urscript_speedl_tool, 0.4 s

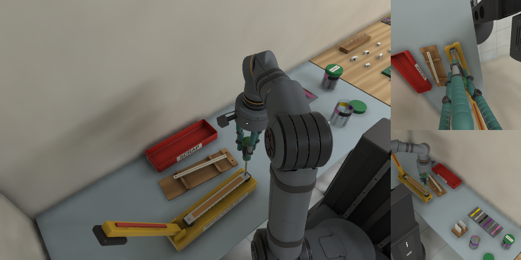R 133 696 530, -1 100 0, 87 1 -49, 31. Base. Camera 924, -3 75 66, 100 4 0

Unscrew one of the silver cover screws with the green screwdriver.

speedl(in_tool([-0.006, 0.018, 0.000, -0.01, 0.00, -2.06]), a=5)
rq_move(216)
set_base([0.000, 0.000, 0.000])
